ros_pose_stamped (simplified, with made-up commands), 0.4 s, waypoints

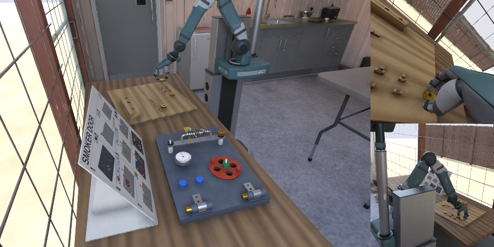R -62 -475 45, 0 1 -100, -28 -96 -1, 23, tips 15 29 124, 24 67 125, 7 66 125. Base. Camera 1289 -803 581, -80 29 -53, 33 94 1
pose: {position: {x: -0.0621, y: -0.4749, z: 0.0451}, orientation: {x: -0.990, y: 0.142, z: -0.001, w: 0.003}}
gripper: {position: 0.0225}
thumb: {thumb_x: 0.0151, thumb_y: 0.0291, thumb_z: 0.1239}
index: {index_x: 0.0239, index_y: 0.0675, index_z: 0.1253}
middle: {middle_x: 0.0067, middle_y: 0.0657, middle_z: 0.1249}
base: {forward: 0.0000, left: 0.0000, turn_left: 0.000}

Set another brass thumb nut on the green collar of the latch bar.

pose: {position: {x: -0.0342, y: -0.4786, z: 0.1211}, orientation: {x: -0.993, y: 0.114, z: -0.001, w: 0.002}}
gripper: {position: 0.0078}
thumb: {thumb_x: 0.0161, thumb_y: 0.0393, thumb_z: 0.1210}
index: {index_x: 0.0231, index_y: 0.0618, index_z: 0.1233}
middle: {middle_x: 0.0066, middle_y: 0.0609, middle_z: 0.1233}
